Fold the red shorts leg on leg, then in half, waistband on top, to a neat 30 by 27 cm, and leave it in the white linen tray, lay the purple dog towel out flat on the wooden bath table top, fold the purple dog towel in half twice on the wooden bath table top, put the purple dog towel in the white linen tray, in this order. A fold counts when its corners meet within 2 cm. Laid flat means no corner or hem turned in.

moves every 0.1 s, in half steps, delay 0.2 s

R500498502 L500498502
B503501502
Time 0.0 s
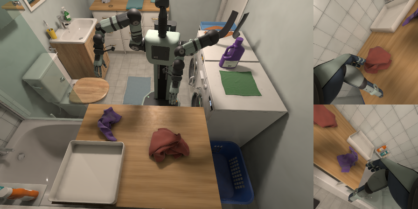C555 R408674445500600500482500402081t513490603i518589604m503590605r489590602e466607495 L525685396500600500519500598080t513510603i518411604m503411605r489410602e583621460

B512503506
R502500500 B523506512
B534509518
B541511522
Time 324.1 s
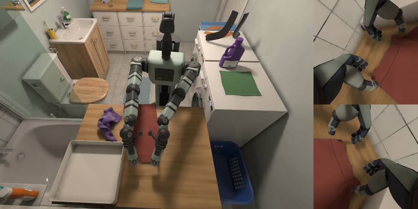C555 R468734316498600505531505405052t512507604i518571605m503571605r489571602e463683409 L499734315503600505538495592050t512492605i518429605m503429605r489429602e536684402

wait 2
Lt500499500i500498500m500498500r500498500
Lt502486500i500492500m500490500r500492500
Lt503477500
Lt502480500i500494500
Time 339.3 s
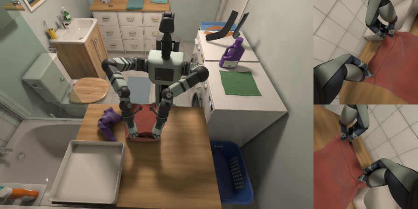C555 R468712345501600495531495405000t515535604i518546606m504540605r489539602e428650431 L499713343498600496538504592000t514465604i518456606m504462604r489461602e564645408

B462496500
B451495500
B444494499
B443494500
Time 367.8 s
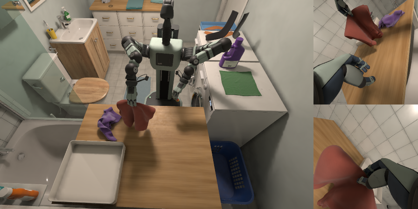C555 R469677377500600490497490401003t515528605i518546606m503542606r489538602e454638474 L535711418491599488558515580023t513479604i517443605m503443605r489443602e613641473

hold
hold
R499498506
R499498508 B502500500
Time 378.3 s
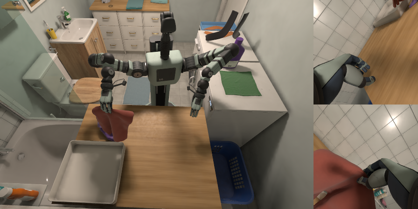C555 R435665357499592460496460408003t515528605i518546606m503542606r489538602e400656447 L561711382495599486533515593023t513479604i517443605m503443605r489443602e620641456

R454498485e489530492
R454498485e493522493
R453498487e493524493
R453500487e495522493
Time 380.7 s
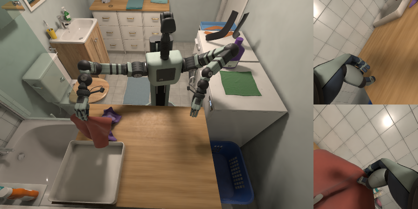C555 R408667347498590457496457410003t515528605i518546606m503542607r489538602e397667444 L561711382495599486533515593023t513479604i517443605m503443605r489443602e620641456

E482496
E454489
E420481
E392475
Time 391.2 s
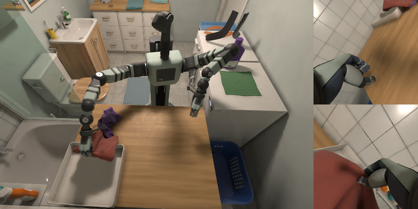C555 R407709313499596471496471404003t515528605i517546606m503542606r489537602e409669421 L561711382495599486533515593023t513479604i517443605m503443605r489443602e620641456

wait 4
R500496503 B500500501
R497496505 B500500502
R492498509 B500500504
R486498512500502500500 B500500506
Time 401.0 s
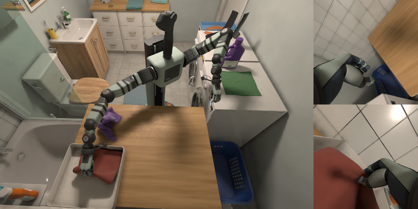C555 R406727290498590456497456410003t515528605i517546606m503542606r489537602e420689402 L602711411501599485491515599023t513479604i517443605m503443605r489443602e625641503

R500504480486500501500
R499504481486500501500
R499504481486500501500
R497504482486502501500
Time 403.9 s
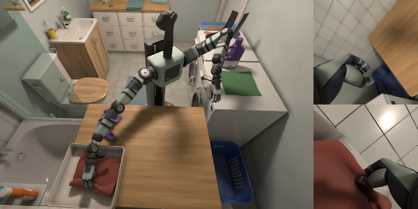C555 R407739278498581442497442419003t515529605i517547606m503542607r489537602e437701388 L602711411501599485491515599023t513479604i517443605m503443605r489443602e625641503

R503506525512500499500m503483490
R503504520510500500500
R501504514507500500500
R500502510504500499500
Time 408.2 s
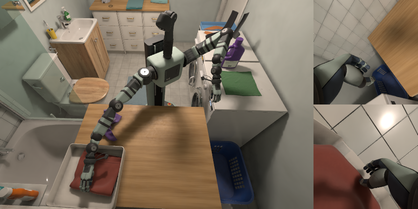C555 R406734278498580440497440420029t509531604i518573606m503573605r489574602e433694390 L602711411501599485491515599023t513479604i517443605m503443605r489443602e625641503

R503444518510500500500
R503446520510500500500
R503450520510498500500
R500454520510498500500
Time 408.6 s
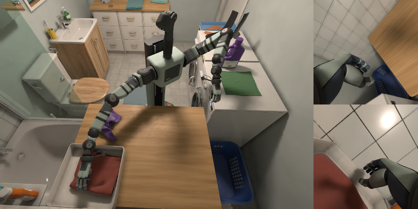C555 R406723280498583445496445417029t509531604i518573606m503573605r489574602e427685395 L602711411501599485491515599023t513479604i517443605m503443605r489443602e625641503

R495458524512500499500
R491462529512500499500
R488462531513500501500
R483464535513500501500
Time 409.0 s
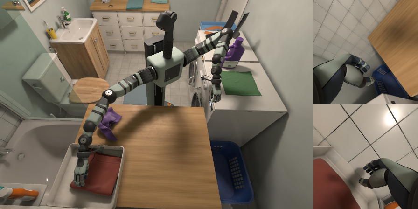C555 R405715284498587451497451413029t509531604i518573606m503573605r489574602e426682396 L602711411501599485491515599023t513479604i517443605m503443605r489443602e625641503

R480466537513500501500
R477470539512500499500
R474470542512500499500
R472472546513500501500
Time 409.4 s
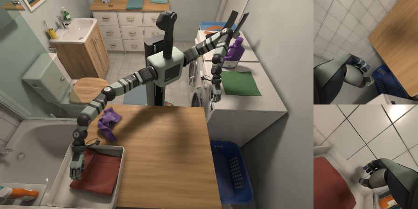C555 R401707292498592461497461408029t509531604i518573606m503573605r489574602e426676398 L602711411501599485491515599023t513479604i517443605m503443605r489443602e625641503

R468476548513500501500
R468482548512500499500
R470486544512500499500e524478485
R476488538510502500500e524484482
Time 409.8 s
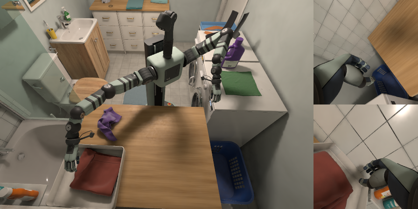C555 R394702301499595469497469405029t509531604i518573606m503573605r489574602e428670397 L602711411501599485491515599023t513479604i517443605m503443605r489443602e625641503

R484492529507502500500
R490496520
R495496511
hold
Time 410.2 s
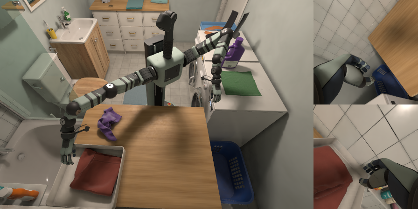C555 R389701308499597475496475403029t509531604i518573606m503573605r489574602e431668395 L602711411501599485491515599023t513479604i517443605m503443605r489443602e625641503

hold
hold
hold
R499502506500502500500t503501500i500498500m500496500r500496500
R498508511500506500500t503503500i500496500m500495500r500495500
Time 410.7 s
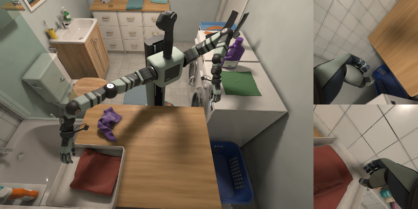C555 R389701309499597475496475403029t509531604i518573606m503573605r489574602e431668395 L602711411501599485491515599023t513479604i517443605m503443605r489443602e625641503

R499516516500510500500m500495500r500495500
R499518518503512500500i500496500m500495500r500495500
R497522522503514500500t501502500i500495500m500495500r500495500
R495526526503518500500t500502501m500495500r500495500
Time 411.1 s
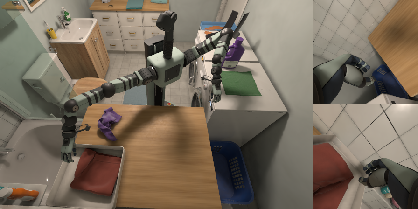C555 R388704311498597476489476403022t512534604i518569606m504567605r489568602e424672401 L602711411501599485491515599023t513479604i517443605m503443605r489443602e625641503

R490530530504522502500i500495500m500495500r500495500
R492530526504522502500t500502500i500495500m500495500r500495500
R495532524503522500500i500494500m500495500r500495500e492550516
R497534522504522499500i500494500m500495500r500495500e490538520
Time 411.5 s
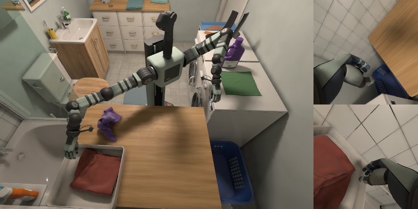C555 R386712316495598480475479405014t512536605i518563606m504561605r489562602e418691405 L602711411501599485491515599023t513479604i517443605m503443605r489443602e625641503

R497534520503520498500i500494500m500495500r500495500e491528519
R497534517502520499500i500494500m500495500r500495500e493526518
R499536518504518499500i500494500m500495500r500495500e491518519
R500536517503516498500i500494500m500495500r500495500e493512515
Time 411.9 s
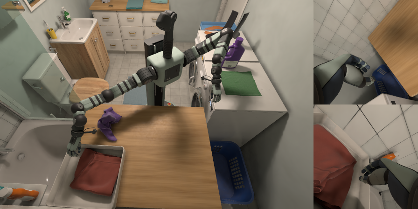C555 R385720320493598483460482410006t513537604i518556606m504555605r489556602e416698410 L602711411501599485491515599023t513479604i517443605m503443605r489443602e625641503

R501536514503514498500i500494500m500494500r500495500
R501538514503514498500i500493500m500494500r500495500
R501538514503514498500i500493500m500494500r500495500
R501538512503514498500i500493500m500494500r500495500
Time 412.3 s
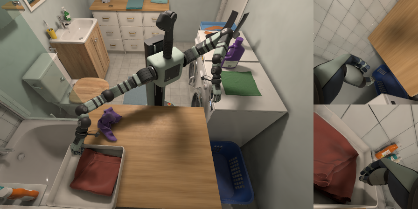C555 R385728323492599487449485415000t513537604i518549606m504548606r489550602e415702413 L602711411501599485491515599023t513479604i517443605m503443605r489443602e625641503

R500538507503512498500t500503499i499496499m500499499r500494500
R499538506502508499500t502516493i499490495m500496497
R501536504502506499500t502517493i499490495m500496497
R501530504t503517493i499490495m500495498
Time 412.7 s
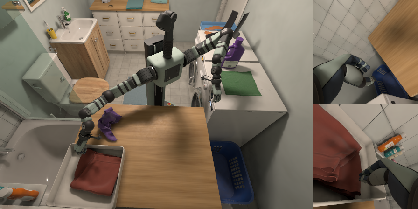C555 R385737324493599490442488420000t512537604i518544606m504544605r489543602e415705414 L602711411501599485491515599023t513479604i517443605m503443605r489443602e625641503

R500522503t502506498i499495498m500498500
R502516503t502507499r500496500
R502508503t504523490i498485494m501493497
Rt507538476i498477487m501489494
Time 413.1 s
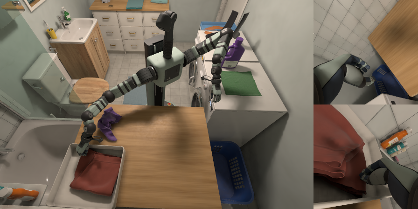C555 R385743324493599491441488420000t511539604i518544606m503544605r489542602e415707415 L602711411501599485491515599023t513479604i517443605m503443605r489443602e625641503

Rt508541470i496473484m501486492
Rt508536472i496477486r500499500
Rt508533475
Rt508531476m501487493
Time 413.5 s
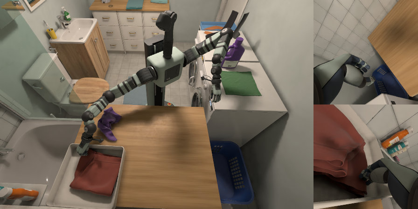C555 R385744324493599490441488420000t512550601i518539604m503543605r489538602e415707416 L602711411501599485491515599023t513479604i517443605m503443605r489443602e625641503

hold
Rt508530476
hold
hold
hold
R500498500
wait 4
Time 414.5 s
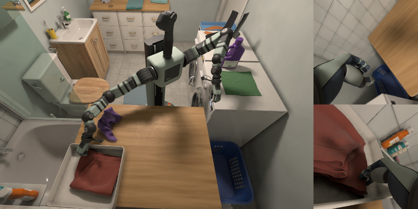C555 R385744324493599490441488420000t512551600i518539604m503543605r489538602e415707415 L602711411501599485491515599023t513479604i517443605m503443605r489443602e625641503

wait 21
R505498504
R510498503
R514498502
R514498502
R507502502
R502504503
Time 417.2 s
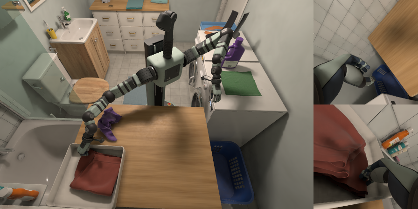C555 R387744324493599490441488420000t512551600i518539604m503543605r489538602e415707415 L602711411501599485491515599023t513479604i517443605m503443605r489443602e625641503

R501508502
R501508502
hold
R500502503
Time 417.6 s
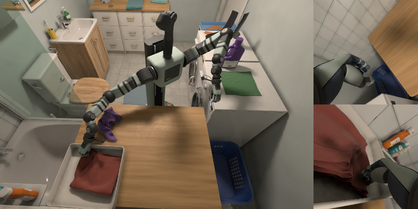C555 R388745324493599490441488420000t512551600i518539604m503543605r489538602e415708416 L602711411501599485491515599023t513479604i517443605m503443605r489443602e625641503

hold
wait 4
R497500502500498500500
R493500500500496500500
R489500498500494500500
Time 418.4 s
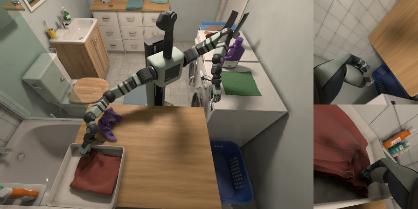C555 R388746324493599490441488420000t512551600i518539604m503543605r489538602e415708416 L602711411501599485491515599023t513479604i517443605m503443605r489443602e625641503

R488500497500492500500
R485498496499492498500
R485498496497492500500
R486498495498492501500
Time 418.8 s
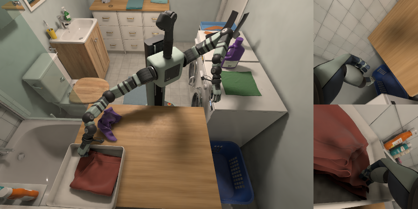C555 R385746323494599490445488417000t512551600i518539604m503543605r489538602e415706415 L602711411501599485491515599023t513479604i517443605m503443605r489443602e625641503

R486498495500492500500
R488498497500494500500
R492498499500494500500
R496498501
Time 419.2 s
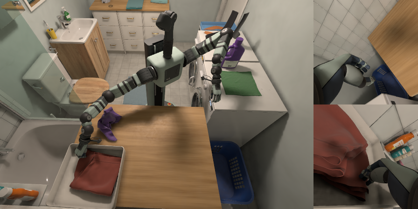C555 R382746321494599490450488414000t512551600i518539604m503543605r489538602e415704413 L602711411501599485491515599023t513479604i517443605m503443605r489443602e625641503

hold
hold
hold
hold
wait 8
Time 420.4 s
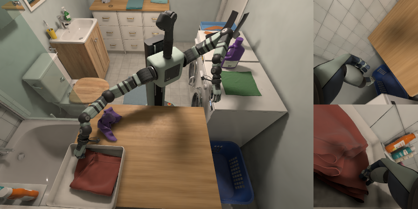C555 R381746321494599489452488413000t512551600i518539604m503543605r489538602e415703413 L602711411501599485491515599023t513479604i517443605m503443605r489443602e625641503

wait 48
R500504503
R498506501
R498506501
hold
hold
hold
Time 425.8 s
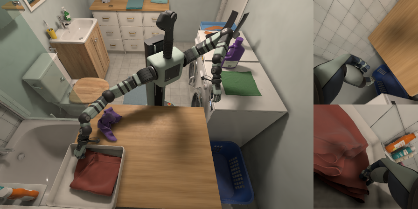C555 R381746321494599489452488413000t512551600i518539604m503542604r489538602e415703413 L602711411501599485491515599023t513479604i517443605m503443605r489443602e625641503

R497504502
R496504501500498500500
R492504499500496500500
R489504498502496499500
R488506497502496499500
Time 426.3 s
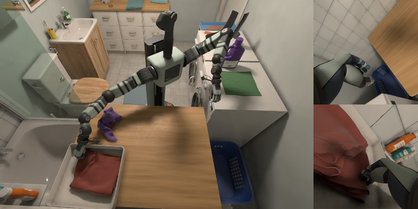C555 R380746320494599489453487413000t512551600i518539604m503542604r489538602e416702412 L602711411501599485491515599023t513479604i517443605m503443605r489443602e625641503

R488506497500494500500
R488506497500494500500
R485506496500494500500
R485508496502494499500
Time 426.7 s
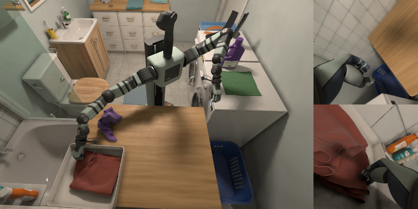C555 R378746319495599489456488411000t512551600i518539604m503542604r489538602e417698408 L602711411501599485491515599023t513479604i517443605m503443605r489443602e625641503

R486508498502494499500
R484508499500496500500
R486508501500496500500
R488510501
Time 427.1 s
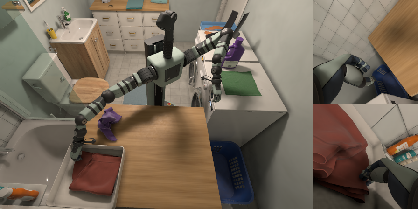C555 R375746317495599489461488409000t512551600i518538604m503542604r489538602e420692403 L602711411501599485491515599023t513479604i517443605m503443605r489443602e625641503

R491510502502498499500
hold
hold
hold
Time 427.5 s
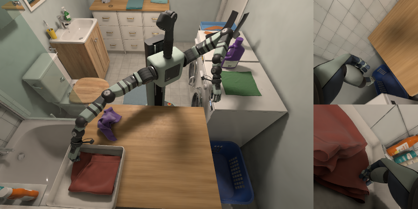C555 R373746316495599489463488408000t512551600i518539604m503542604r489538602e421689401 L602711411501599485491515599023t513479604i517443605m503443605r489443602e625641503

hold
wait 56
R499506506
R500502507
R502502506
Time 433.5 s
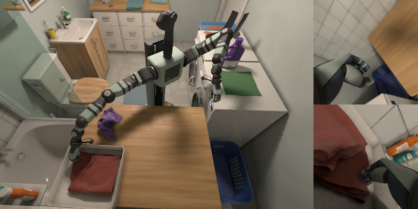C555 R373746316495599488463488408000t512551600i518539604m503542604r489538602e421689401 L602711411501599485491515599023t513479604i517443605m503443605r489443602e625641503

R504500505
R503498508
R504498509
R507500510
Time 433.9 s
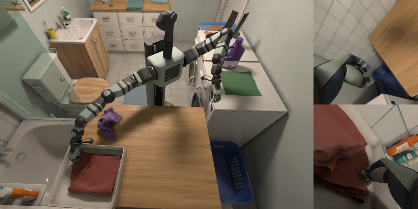C555 R373746317495599489463488408000t512551600i518539604m503542605r489538602e421689401 L602711411501599485491515599023t513479604i517443605m503443605r489443602e625641503

R508498514
R507498517
R503498518
hold
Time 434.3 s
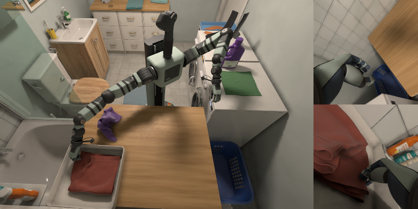C555 R374746319496599489462488408000t512551600i518539604m503542605r489538602e419695405 L602711411501599485491515599023t513479604i517443605m503443605r489443602e625641503

hold
hold
hold
hold
hold
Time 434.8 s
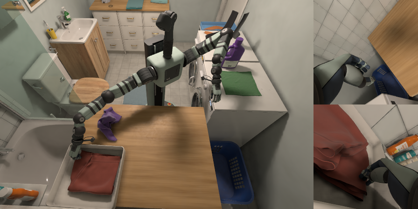C555 R374746320496599489462489408000t512551600i518539604m503542605r489538602e418696407 L602711411501599485491515599023t513479604i517443605m503443605r489443602e625641503

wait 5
R502490506
R502482506498500501500
R502474506
R504466505500498500500
R508460504500494500500
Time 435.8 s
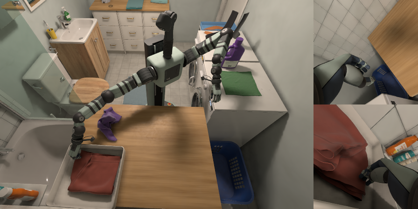C555 R375744320496599489462488408000t512551600i518539604m503542605r489538602e417697408 L602711411501599485491515599023t513479604i517443605m503443605r489443602e625641503

R510458503500492500500
R510458500503490500500
R515456497503486500500t501489504i500502501m499500500r500504500
R521458495500486500500t500488504i500502500
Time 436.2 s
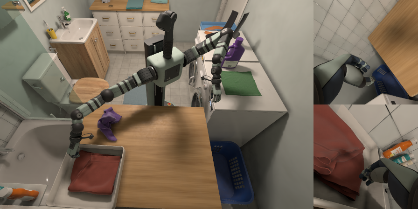C555 R376737320496599489466488407000t512551600i518539604m503542605r489538602e417694407 L602711411501599485491515599023t513479604i517443605m503443605r489443602e625641503

R522460493500488500500t500487505i501503500m500501501
R524466492502488499500t501500500i500495497m501498499
R524470492502490499500t500496501i501497498m501499499
R518478494502492499500t499489503i501501500m500501500
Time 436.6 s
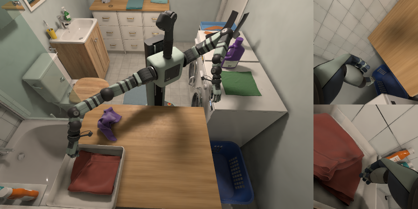C555 R380727318497599489476489403000t512547602i519542604m503543606r489542602e421683402 L602711411501599485491515599023t513479604i517443605m503443605r489443602e625641503

R513484498500494500500t498492503i500500501m500499500
Rt498493502i500500501
R502496503
Rt498490502i500502500m500501500
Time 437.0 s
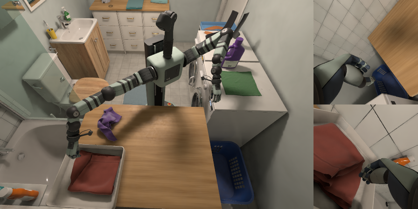C555 R384723316498599490482490402000t512546602i520541604m503542606r489542602e424679399 L602711411501599485491515599023t513479604i517443605m503443605r489443602e625641503

R502498503t498493502i500501500m500500499
Rt497493502i501501500
Rt497495502i501500501
hold
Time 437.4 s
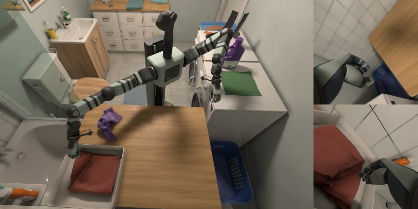C555 R384723316498599490482490402000t512545601i520541604m503542605r489542602e424679399 L602711411501599485491515599023t513479604i517443605m503443605r489443602e625641503

hold
Rt497493502
R500498507i500501500
hold
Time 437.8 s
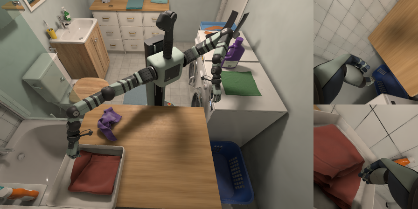C555 R384723316498599490482490402000t512545602i521541605m503542605r489542602e424679399 L602711411501599485491515599023t513479604i517443605m503443605r489443602e625641503

Rt497494501i501500500
Rt497495501
hold
R504498502500502500500t497493503i500502501m500502501r500502500
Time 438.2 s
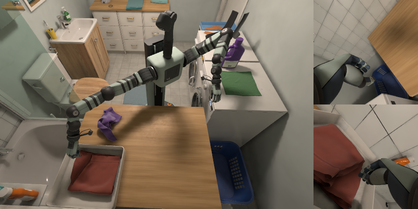C555 R384723316498599490482490402000t512545601i522541605m503542605r489542602e423679400 L602711411501599485491515599023t513479604i517443605m503443605r489443602e625641503

R507498502500506500500t496483504i501510502m500510502r500511501
R511498505500514500500t496471504i501521502m499520502r499521501
R515498504500520500500t497469503i501523501m500518501r500517500
R517496503500524500500t500480500i500517499m501514499r501514499
